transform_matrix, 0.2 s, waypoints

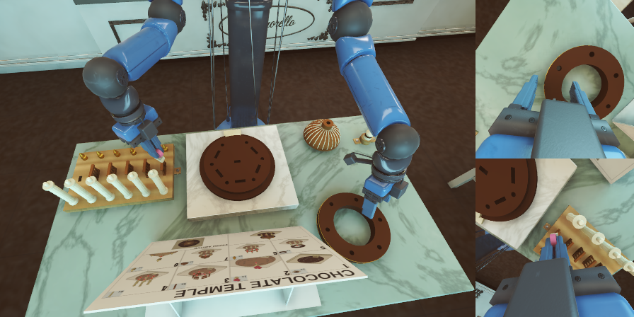R 511 -239 125, 9 15 -98, 86 -51 0, 9. L 604 371 39, 26 22 -94, 64 -77 0, 66. Base. Camera 846 -6 635, -53 -2 -85, -4 100 1
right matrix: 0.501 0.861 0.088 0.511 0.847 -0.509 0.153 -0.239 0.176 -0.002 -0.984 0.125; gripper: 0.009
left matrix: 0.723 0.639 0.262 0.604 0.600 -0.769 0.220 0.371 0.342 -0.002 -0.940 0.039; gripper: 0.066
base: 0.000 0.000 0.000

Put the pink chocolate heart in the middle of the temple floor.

right matrix: 0.355 0.933 0.062 0.505 0.918 -0.361 0.164 -0.190 0.176 -0.001 -0.984 0.128; gripper: 0.006
left matrix: 0.723 0.639 0.262 0.604 0.600 -0.769 0.220 0.371 0.342 -0.001 -0.940 0.039
